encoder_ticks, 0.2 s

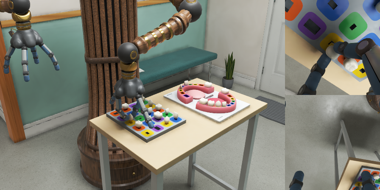R joints 74 77 -91 121 78 -96 -43, 557 -378 231, 0 0 -100, 0 100 0, 195, tips 0 -110 179, 109 0 179, 0 109 179, -109 0 179. L joints 22 73 -100 76 75 -76 1, 741 42 55, 0 0 -100, -54 84 0, 13, tips 0 16 178, 140 0 163, 0 -17 178, -136 0 166. Torso joints 410. Base. Camera 1859 -44 689, -89 11 -43, 13 99 -2
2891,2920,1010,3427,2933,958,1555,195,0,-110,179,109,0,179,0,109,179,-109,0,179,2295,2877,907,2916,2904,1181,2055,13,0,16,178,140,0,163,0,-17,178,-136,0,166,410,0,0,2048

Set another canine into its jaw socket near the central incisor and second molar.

2891,2920,1010,3428,2933,958,1556,195,0,-110,179,109,0,179,0,109,179,-109,0,179,2308,2895,925,2950,2912,1151,2090,1,0,6,173,132,0,169,0,-4,171,-131,0,170,410,0,0,2048
